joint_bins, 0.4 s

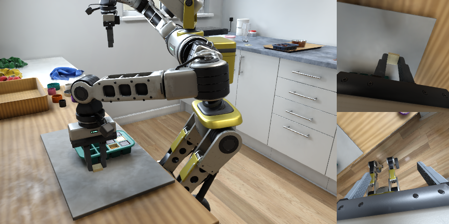R joints 140 48 -109 110 -53 98 -121, 353 -196 297, 0 0 -100, 0 -100 0, 110. L joints 111 81 -117 102 -88 83 -52, 390 432 69, 0 1 -100, 96 29 0, 26. Torso joints 342. Base. Camera 298 1092 480, -14 -91 -38, -99 16 -1

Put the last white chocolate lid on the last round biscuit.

128 128 128 128 128 128 128 255 123 119 136 176 126 127 194 55 128 128 128 128
